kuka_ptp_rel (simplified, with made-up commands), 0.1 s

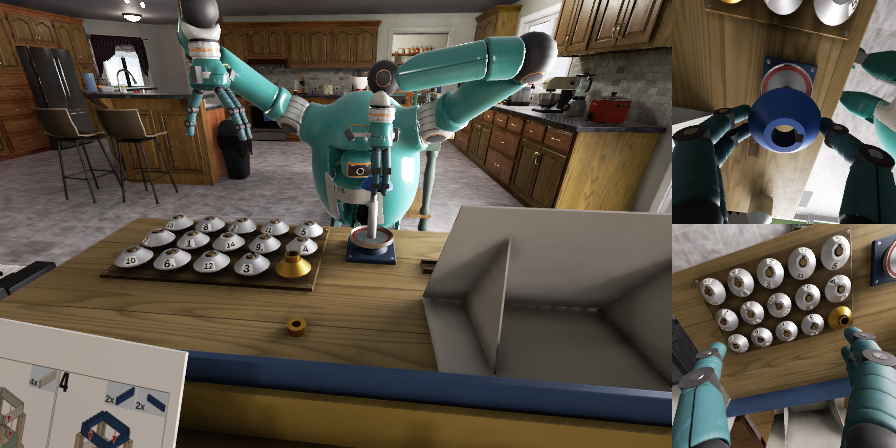R joints 151 72 -104 89 -56 98 134, 492 -231 309, 0 0 -100, 0 100 0, 126, tips 0 -75 146, 12 74 147, -12 74 147. L joints 141 70 -94 126 -63 79 -80, 372 122 185, 2 0 -100, -94 -33 -2, 72, tips 0 46 146, 12 -43 146, -12 -43 147. Torso joints 413. Base. Camera 1119 260 423, -86 -28 -42, -31 95 0

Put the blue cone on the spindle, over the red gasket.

R: PTP_REL {A1 0.04, A2 0.04, A3 0.01, A4 0.08, A5 0.01, A6 0.00, A7 0.06}
L: PTP_REL {A1 -0.06, A2 -0.19, A3 -0.02, A4 0.04, A5 -0.12, A6 -0.14, A7 0.20}
L: GRIP(57.3)
